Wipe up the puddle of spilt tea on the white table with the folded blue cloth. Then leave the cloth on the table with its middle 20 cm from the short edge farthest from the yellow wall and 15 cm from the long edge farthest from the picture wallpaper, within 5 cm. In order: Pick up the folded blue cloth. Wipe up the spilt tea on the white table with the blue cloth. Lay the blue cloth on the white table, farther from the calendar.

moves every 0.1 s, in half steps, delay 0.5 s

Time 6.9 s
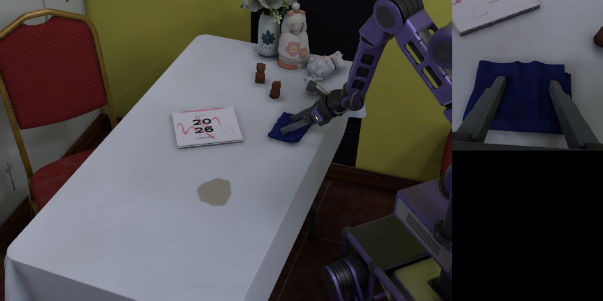C538 R543811673434565536548500588061e599688619

R506508496496500498490
R504508495497500496490
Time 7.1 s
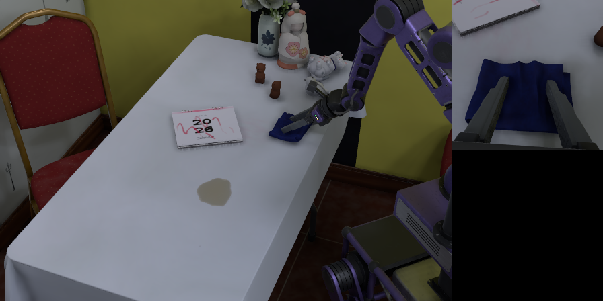C538 R543811673433565536548500588051e599688619

R504508495499500497490
R504508497499500497490
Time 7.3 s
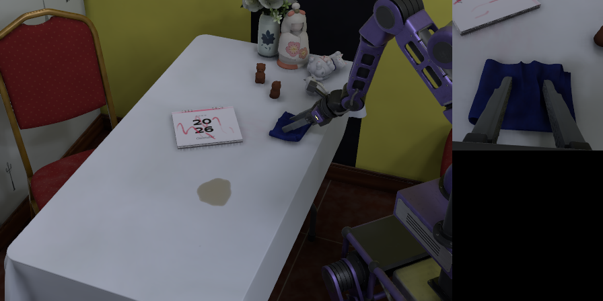C538 R544811673434565536548500588042e599688619

R504508497499500497490
R501508498498500499492
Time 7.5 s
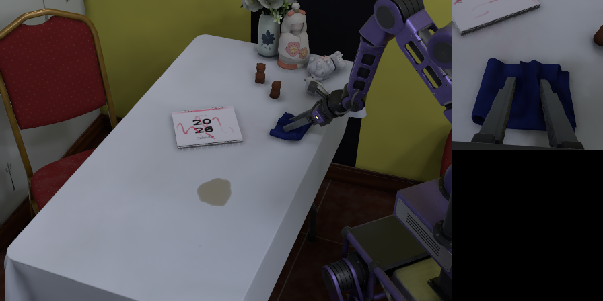C538 R544811673433565536548500588033e599688619

R501508498498500499493
R501508498499500497495
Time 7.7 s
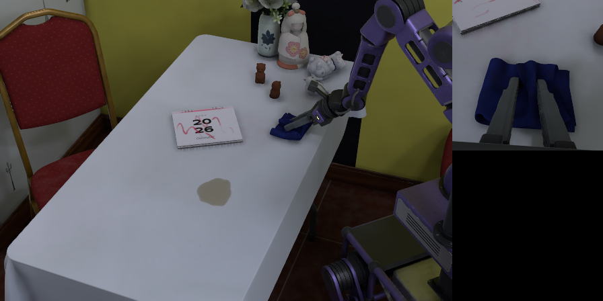C538 R544811672434566536548500588024e600688619

R502504496
R502486496
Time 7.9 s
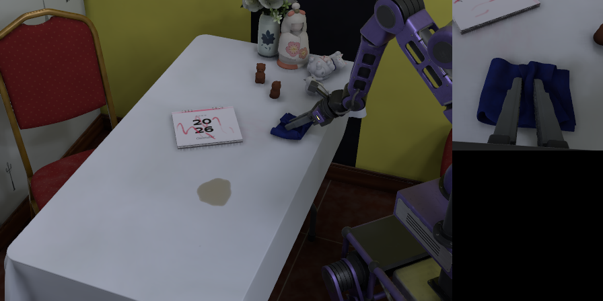C538 R544811672434566536548500588014e599688619

R500462496
R493428492500498500500
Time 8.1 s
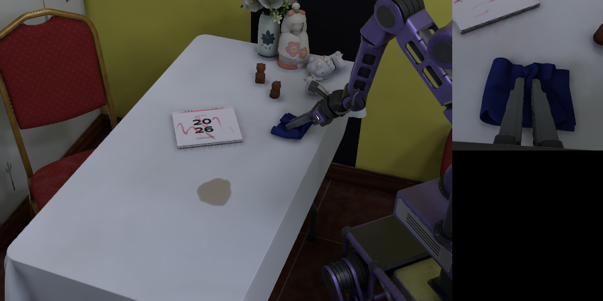C538 R544811672433565536548500588009e599688619

R487410485500496500500
R475410468500494500500
